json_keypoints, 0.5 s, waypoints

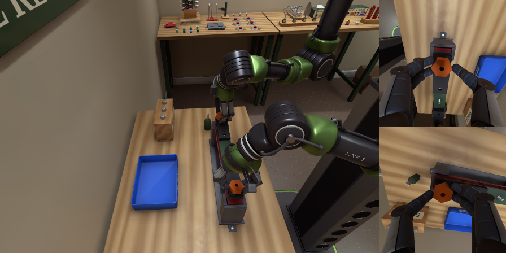R 407 -128 177, 0 0 -100, -30 95 0, 33, tips 0 -26 145, 12 24 147, -12 23 146. L 403 162 176, 0 0 -100, 100 -1 0, 34, tips 0 27 145, 12 -24 146, -12 -24 146. Base. Camera 513 455 684, 2 -72 -69, -100 1 -3
{"right": {"points": [406.9, -127.9, 297.2, 414.7, -153.3, 177.2, 399.0, -102.9, 177.2], "thumb": [0.0, -26.3, 145.4], "index": [11.5, 24.0, 146.6], "middle": [-11.5, 23.1, 146.4]}, "left": {"points": [403.3, 162.0, 295.6, 429.9, 161.5, 175.5, 376.0, 162.3, 175.7], "thumb": [0.0, 26.7, 144.9], "index": [11.5, -24.3, 146.2], "middle": [-11.5, -24.3, 146.0]}, "base": [0.0, 0.0, 0.000]}

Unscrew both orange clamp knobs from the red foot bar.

{"right": {"points": [406.6, -128.8, 297.0, 420.5, -135.5, 176.9, 392.4, -120.5, 177.0], "thumb": [0.0, 6.2, 129.7], "index": [11.5, 0.8, 137.3], "middle": [-11.5, -0.3, 137.2]}, "left": {"points": [403.5, 161.8, 295.2, 414.2, 172.8, 175.2, 391.5, 151.4, 175.2], "thumb": [0.0, -6.0, 129.6], "index": [11.5, 0.5, 136.4], "middle": [-11.5, 1.3, 136.4]}, "base": [-0.2, -0.5, 0.000]}
